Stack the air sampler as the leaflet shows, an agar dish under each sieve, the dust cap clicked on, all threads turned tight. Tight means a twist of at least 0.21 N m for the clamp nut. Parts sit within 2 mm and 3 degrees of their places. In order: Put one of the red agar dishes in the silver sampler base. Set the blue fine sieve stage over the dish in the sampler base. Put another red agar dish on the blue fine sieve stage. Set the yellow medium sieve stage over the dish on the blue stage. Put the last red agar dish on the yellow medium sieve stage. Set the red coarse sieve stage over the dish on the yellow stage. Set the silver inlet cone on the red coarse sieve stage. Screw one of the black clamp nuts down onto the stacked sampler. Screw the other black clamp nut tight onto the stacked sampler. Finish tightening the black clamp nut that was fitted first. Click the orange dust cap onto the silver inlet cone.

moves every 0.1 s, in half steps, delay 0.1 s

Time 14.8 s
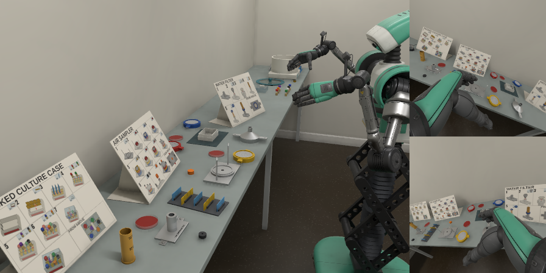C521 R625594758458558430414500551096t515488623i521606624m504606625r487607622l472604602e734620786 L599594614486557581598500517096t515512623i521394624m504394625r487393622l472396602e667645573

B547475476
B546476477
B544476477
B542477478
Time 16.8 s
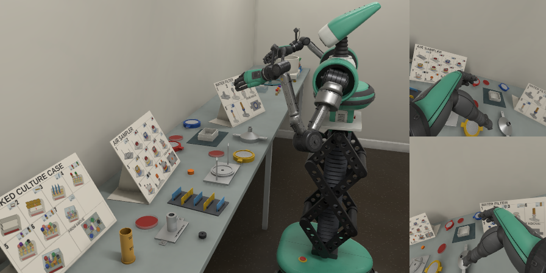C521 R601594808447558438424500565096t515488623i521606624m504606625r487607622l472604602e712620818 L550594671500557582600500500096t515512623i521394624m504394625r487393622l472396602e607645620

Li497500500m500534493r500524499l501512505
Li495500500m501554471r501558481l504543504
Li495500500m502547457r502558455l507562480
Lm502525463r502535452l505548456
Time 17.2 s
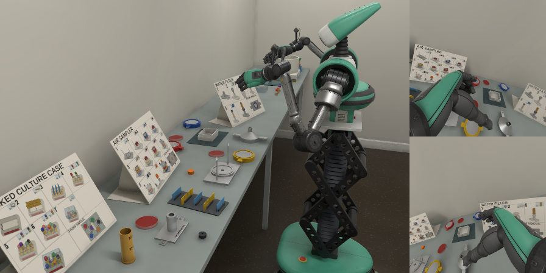C521 R601594808447558438424500565096t515488623i521606624m504606625r487607622l472604602e712620818 L551594671500557582600500500078t515512623i517395624m505442606r488440611l474428608e607645620

Lm501507481r501509470l502520458
Lm500502493r501501490l500501479
Lm500500495l501499495
Lr500499495l501499497
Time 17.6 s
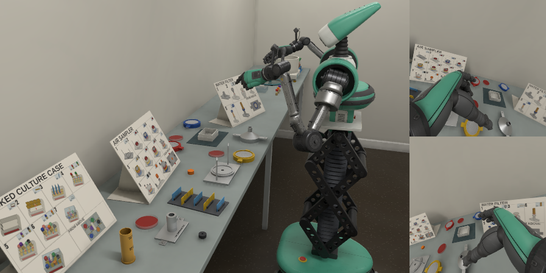C521 R601594808447558438424500565096t515488623i521606624m504606625r487607622l472604602e712620818 L550594671500557582600500500072t515512623i515395624m506457577r490460571l478462563e607645620

hold
Lr500500498
Lr500500499l500500499
L492516507497500499500
L483540519494498500500
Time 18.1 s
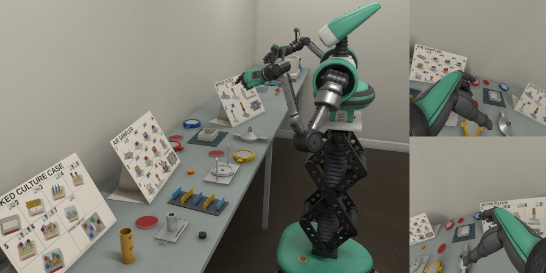C521 R601594808447558438424500565096t515488623i521606624m504606625r487607622l472604602e712620818 L550594671500557582600500500072t515512623i515395624m506456574r490460566l479461560e608645621

L474562528489498500500
L468574535487498500500
L465580538485498499500
L463582539485498499500
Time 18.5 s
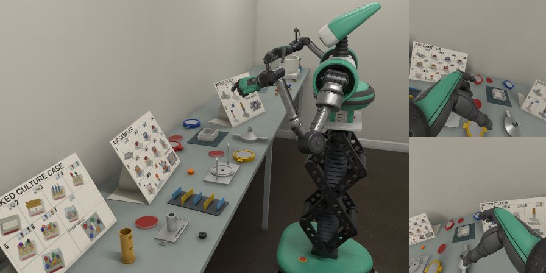C521 R601594808447558438424500565096t515488623i521606624m504606625r487607622l472604602e712620818 L545606676500562578600500501072t515512623i515395624m506456574r490460566l479461560e612649622

L462582537485496499500
L464582536485496501500
L465582538485496501500
L465582538485498501500
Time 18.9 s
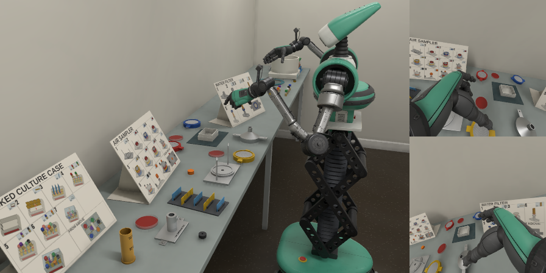C521 R601594808447558438424500565096t515488623i521606624m504606625r487607622l472604602e712620818 L538624684499571571600499503072t515512623i515395624m506456574r490460566l479461560e616651622

L465582538487498498500
L465582538487496498500
L464582536485496501500
L464582536485496501500
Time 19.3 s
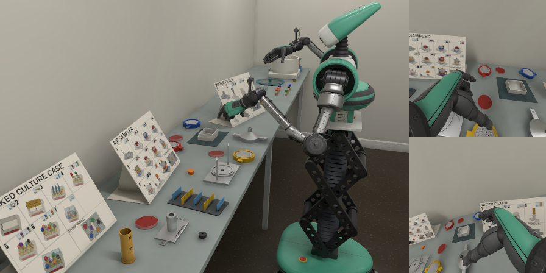C521 R601594808447558438424500565096t515488623i521606624m504606625r487607622l472604602e712620818 L530642692498578563600499504072t515512623i515395624m506456574r490460566l479461560e616652625

L465582538485496501500
L465582538487498498500
L464582536487498500500
L464584536487496500500
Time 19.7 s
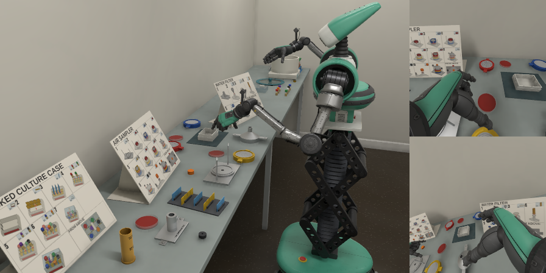C521 R601594808447558438424500565096t515488623i521606624m504606625r487607622l472604602e712620818 L523661699498584554600499506072t515512623i515395624m506456574r490460566l479461560e614654631

L464584536485496501500
L466584535487496500500
L472574529489498500500
L479560520492498501500
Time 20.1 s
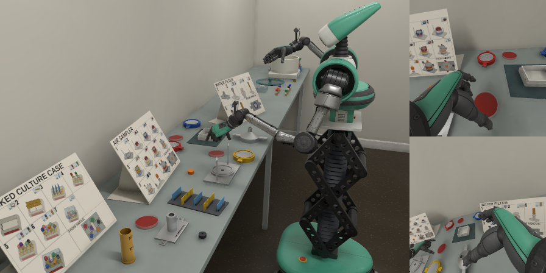C521 R601594808447558438424500565096t515488623i521606624m504606625r487607622l472604602e712620818 L516679707497589546600500508072t515512623i515395624m506456574r490460566l479461560e610655639

L487538511
L494522506498498501500
L497508503
hold
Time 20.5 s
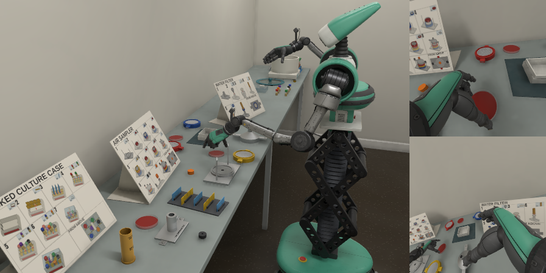C521 R601594808447558438424500565096t515488623i521606624m504606625r487607622l472604602e712620818 L513689710496591542600500508072t515512623i515395624m506456574r490460566l479461560e609655644

L499500498
hold
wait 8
L504512499
L508524499
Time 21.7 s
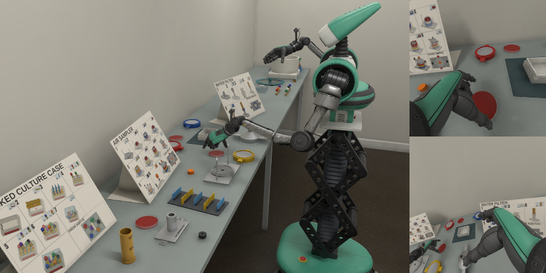C521 R601594808447558438424500565096t515488623i521606624m504606625r487607622l472604602e712620818 L513689710496591542600500509072t515512623i515395624m506456574r490460566l479461560e609655644

L508536499
L506540498
L504534499
L502522499
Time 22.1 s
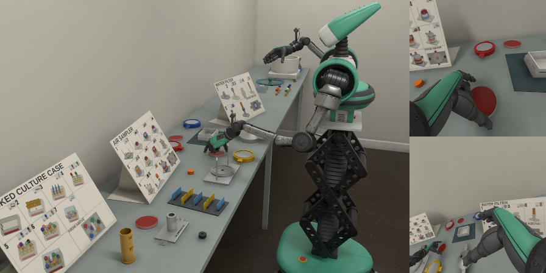C521 R601594808447558438424500565096t515488623i521606624m504606625r487607622l472604602e712620818 L514696709496591542600500509072t515512623i515395624m506456574r490460566l479461560e611656644

L500512500
hold
hold
hold
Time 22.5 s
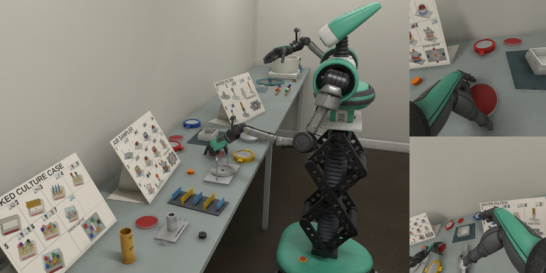C521 R601594808447558438424500565096t515488623i521606624m504606625r487607622l472604602e712620818 L514698709496590542600500509073t516513623i515394624m506456574r490460566l479461560e612657644

hold
Lt498498500
hold
L503496501
L501488502
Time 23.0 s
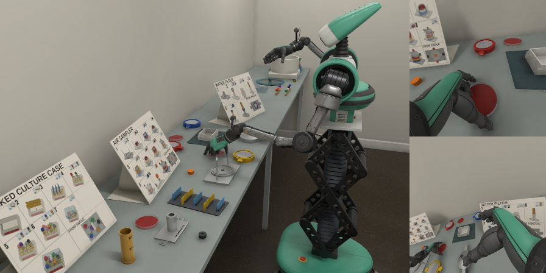C521 R601594808447558438424500565096t515488623i521606624m504606625r487607622l472604602e712620818 L514698709497591542600500509073t516513622i515394624m506456574r490460566l479461560e611657644

L500488500t500488502i500511502
hold
Li500508501
Lt500499500i500501500
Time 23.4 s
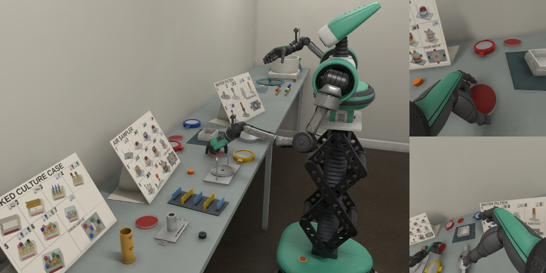C521 R601594808447558438424500565096t515488623i521606624m504606625r487607622l472604602e712620818 L514697709496591542600500509058t515503624i515403625m506456574r490460566l479461560e612657644

Lt500495501i500506501m500500499r500500499l500500499
Lt500490502i500511502m500500497r500500497l501500497
Lt500488502i500511502
Lt500488501m500500497r500500497l501499497
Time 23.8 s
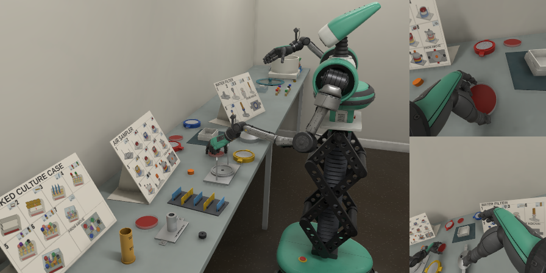C521 R601594808447558438424500565096t515488623i521606624m504606625r487607622l472604602e712620818 L514697709496591542600500509057t515503625i515404626m506456572r490460564l479461558e612657644

Lm500500497r500500497
Lt500490501i500511501m500500497r500500497l500500498
Li501512501m500500497r500500497l500500498
L500482500
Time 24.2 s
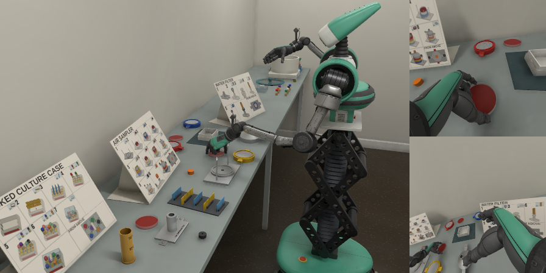C521 R601594808447558438424500565096t515488623i521606624m504606625r487607622l472604602e712620818 L514697709496591542600500509057t515502625i515404626m506456569r490460561l479460555e612657644

L499452498t501489501i501510501m500500497r500499497l500499498
L500422494
L501404491500498500500i500510501m500500497r500499498l500499498
L504396486
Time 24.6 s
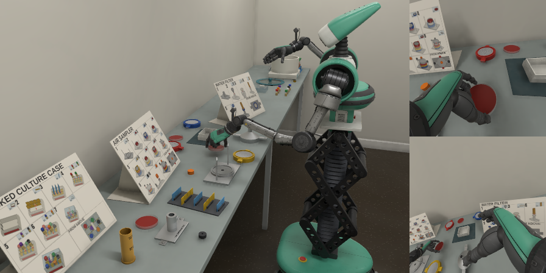C521 R601594808447558438424500565096t515488623i521606624m504606625r487607622l472604602e712620818 L514685708496591542600500509057t515502625i515404625m506456565r490459558l478459552e611656643

L503394480499498498500
L505396471499496498500m500499498r499499499l500499499
L504398463500494500500e474480480
L507404453500492500500
